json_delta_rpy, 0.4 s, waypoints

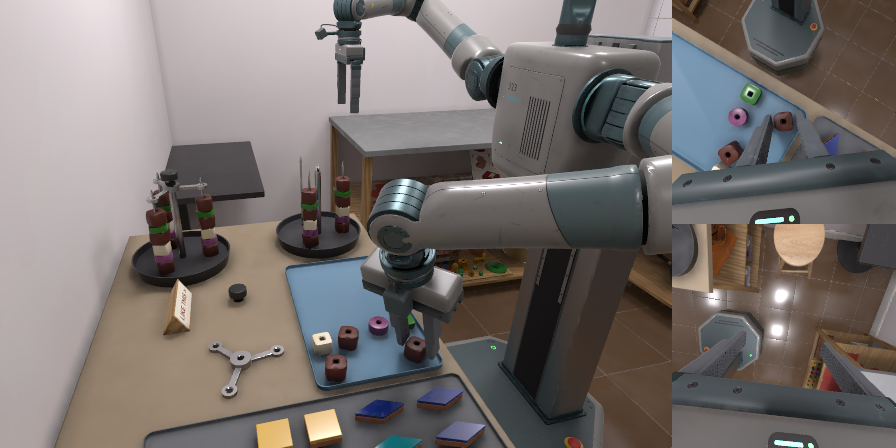R 408 -443 237, 0 0 -100, 0 -100 0, 128. L 519 358 33, -25 -20 -95, -63 78 0, 39. Base. Camera 775 837 496, -23 -87 -44, -97 25 1

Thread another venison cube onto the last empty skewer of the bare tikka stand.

{"right": {"position": {"x": 0.1, "y": -0.1, "z": -0.1}, "rotation": {"roll": 0.1, "pitch": 0.0, "yaw": 0.0}}, "left": {"position": {"x": 0.0, "y": -0.2, "z": -5.8}, "rotation": {"roll": 0.0, "pitch": -0.1, "yaw": 0.0}}, "base": {"forward": 0.1, "left": -0.2, "turn_left": 0.0}}
